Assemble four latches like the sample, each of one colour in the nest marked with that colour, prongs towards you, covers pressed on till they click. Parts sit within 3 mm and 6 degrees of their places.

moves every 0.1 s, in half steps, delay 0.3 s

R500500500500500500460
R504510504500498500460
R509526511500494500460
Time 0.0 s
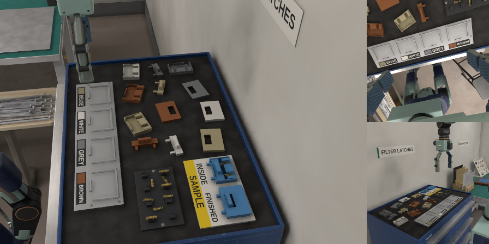C543 R452618421500600500519500402138e367531433

R520548520500490500460
R527568527500488500464
R532580533500488500500
R534582535500488500500
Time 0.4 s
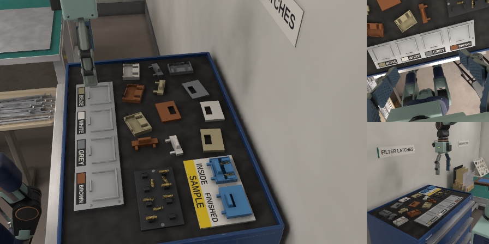C543 R454622423500600500522500402111e369531434

R534582533500486498500
R534582533500486498500
R532582533500488498500
R532582535500488498500
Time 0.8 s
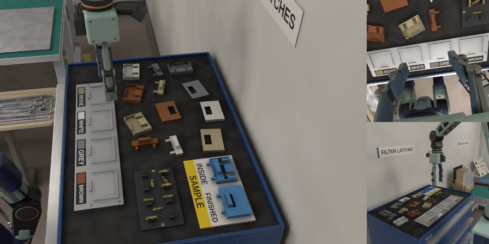C543 R461639430499600500531500405081e380533437

R532580533500486498500
R531576531502486498500
R527564525502490498500
R518546518500492498500
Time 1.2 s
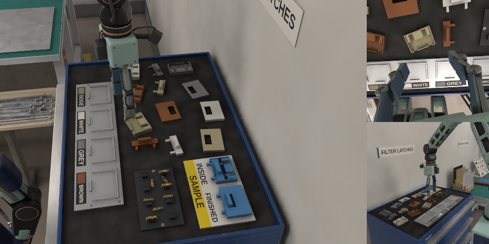C543 R468657437499600500540500408082e393538442

R511526511500494498500
R505510506
hold
hold
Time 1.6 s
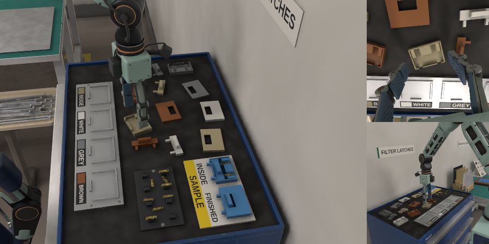C543 R473669442500600500547500412082e404544445

R500514500500500502500
R500528498
R502530498
R500518500
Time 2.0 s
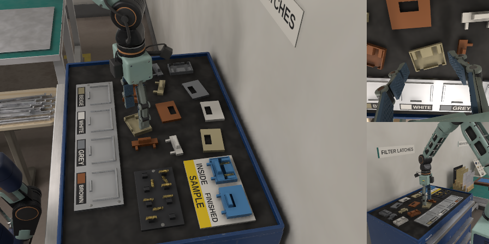C543 R473670443500600500547500412082e405545445

R500510500
R500506500
hold
hold
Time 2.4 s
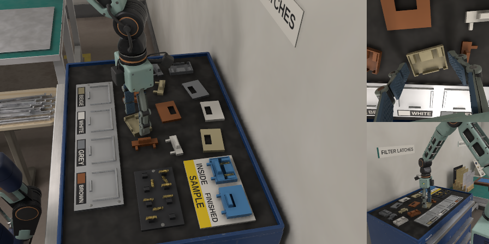C543 R473676442499600500547500412082e408547445

R500500500500500500487
hold
hold
hold
hold
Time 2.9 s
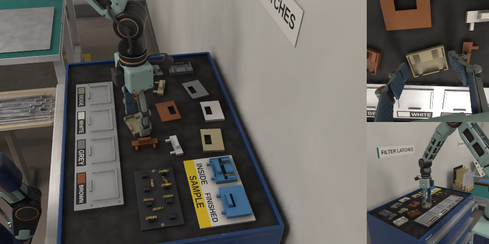C543 R473676442499600500547500412081e409547445

hold
R500486500
R498474502
R485474514500504500500
R471482529500510500500
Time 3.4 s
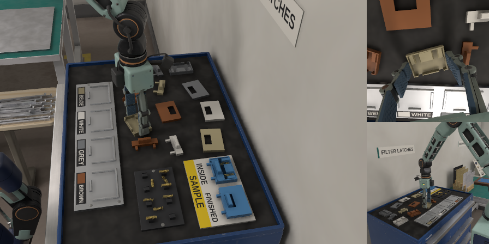C543 R473676442499600500547500412071e409547445

R451488550500516500500
R435490565500518500500
R429492572500520500500
R427494572500520500500
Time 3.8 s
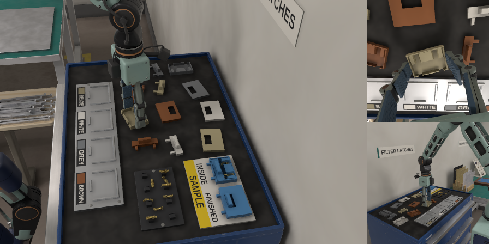C543 R470671445499600500544500410071e404544446

R431498568500518502500
R434500563500518502500
R449500550502516502500
R463502534502512502500
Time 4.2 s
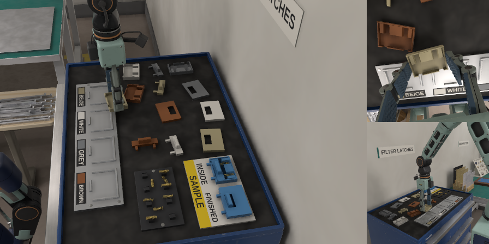C543 R455670460500600500531500405071e393539450

R482502518
R495500507500502500500
hold
R502500498
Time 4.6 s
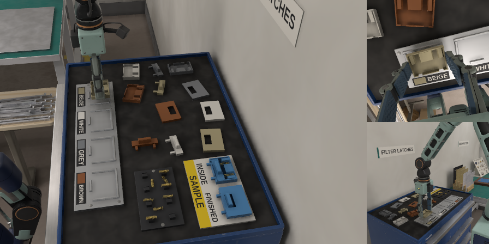C543 R444670471500600500520500402071e386537452

hold
hold
R500512500500500502500
R500522498
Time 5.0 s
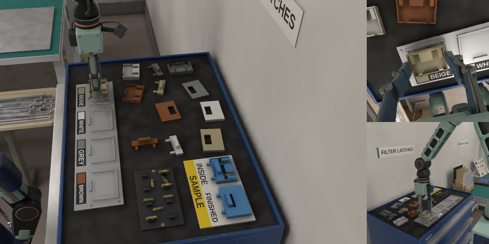C543 R443670472500600500519500402071e385537453

R502520498
R500512500
R498508500
R500504500500500500509
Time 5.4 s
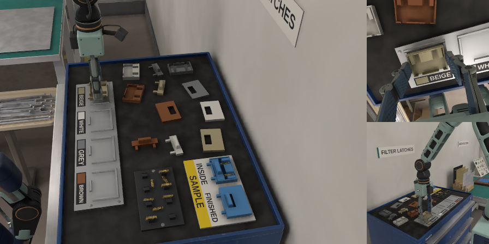C543 R443672471499600500518500402071e388538454

hold
hold
hold
hold
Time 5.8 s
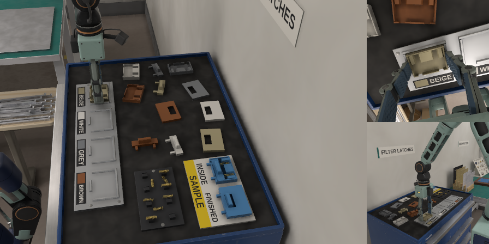C543 R443674471499600500519500402071e389538454

hold
R500486500
R502472504
R510476515500502500500
R519490530500504500500
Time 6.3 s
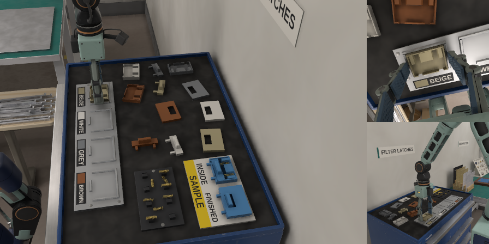C543 R443674471499600500519500402080e389538454

R532500551500506500500
R543500566500506500500e527524545
R548500573500506500500
R548504573500506500500
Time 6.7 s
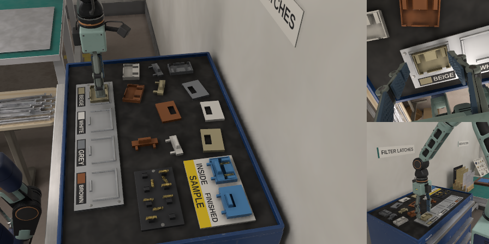C543 R446670475499600500517500401080e388538454

R546506571500506498500
R544506568500506498500
R534508551
R522510534502504500500
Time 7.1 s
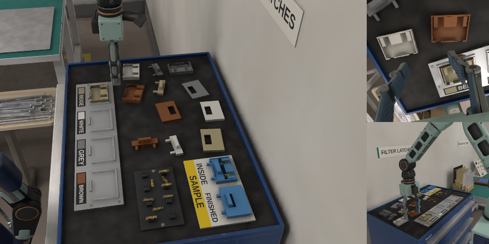C543 R455670489498600500512500401080e394544464

R512506517
hold
hold
hold
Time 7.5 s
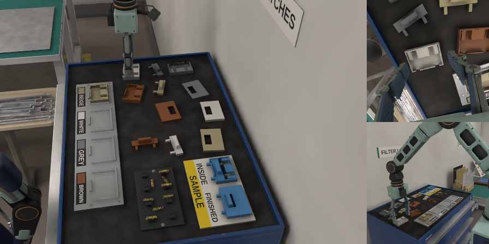C543 R463672501498600499509500400080e400550471

hold
R498508500500500498500
R498514500
R498518500
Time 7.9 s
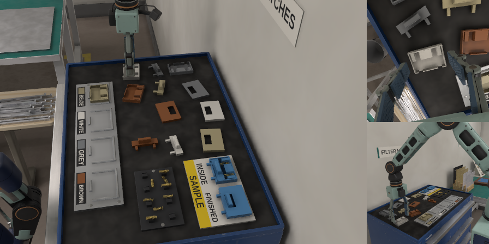C543 R463672502499600500508500400080e400550472

R500516500
R500512500
R500506500
hold
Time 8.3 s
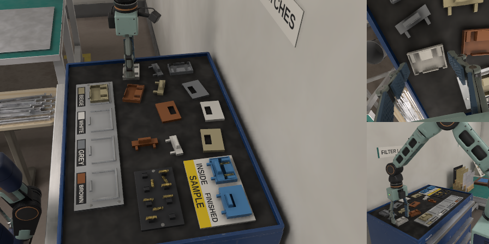C543 R463674502500600500508500400080e400551472

hold
R500500500500500500488
hold
hold
hold
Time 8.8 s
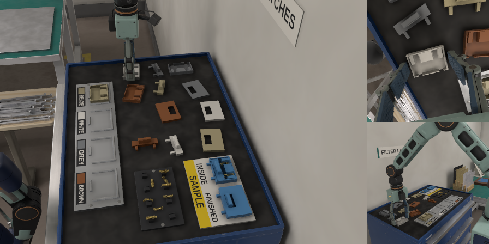C543 R463676502500600500508500400080e401552473

hold
hold
R500486500
R500472498
R496468482500498500500
